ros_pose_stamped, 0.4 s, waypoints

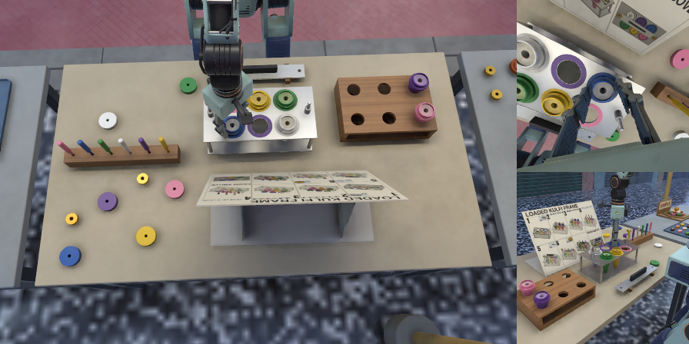R 473 -25 119, 0 0 -100, 68 -74 0, 51. Base. Camera 907 18 1022, -32 2 -95, 4 100 1
pose: {position: {x: 0.4725, y: -0.0254, z: 0.1194}, orientation: {x: 0.932, y: 0.362, z: 0.001, w: 0.000}}
gripper: {position: 0.0508}
base: {forward: 0.0000, left: 0.0000, turn_left: 0.000}

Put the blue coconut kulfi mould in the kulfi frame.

pose: {position: {x: 0.4725, y: -0.0254, z: 0.1184}, orientation: {x: 0.932, y: 0.362, z: 0.000, w: -0.002}}
gripper: {position: 0.0435}
base: {forward: -0.0001, left: 0.0000, turn_left: 0.000}
